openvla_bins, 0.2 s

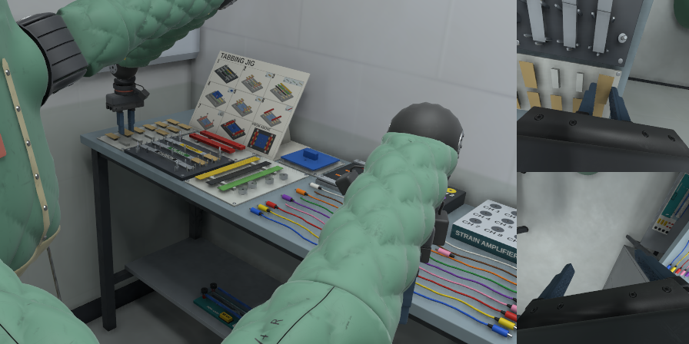R 185 152 758, -6 92 39, 19 -38 91, 110. L -427 -138 1842, -5 92 39, -73 24 -64, 24. Base. Camera 1500, 5 -92 -39

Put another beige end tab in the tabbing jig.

128 128 128 128 128 128 255 152 123 105 128 128 128 42 128 128 128
